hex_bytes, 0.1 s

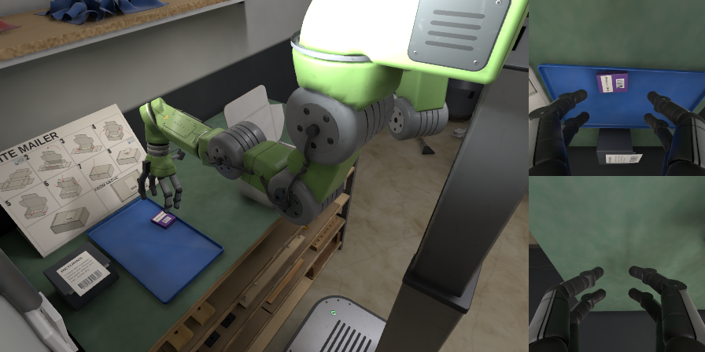R 160 602 1187, -33 91 24, -60 0 -80, 35, tips 18 -26 147, 18 25 146, -18 25 146, -18 -25 146. L -329 632 693, -15 96 -24, 81 -2 -59, 84, tips 18 50 147, 18 -50 146, -18 -50 146, -18 50 146. Base. Camera 727, -2 62 78, 100 4 0

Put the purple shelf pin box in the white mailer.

800800800800800800B8A8008008008008008008008008008008008007FE7F97F97FF7E87EF53F800800800800800800800800800800800800800800800
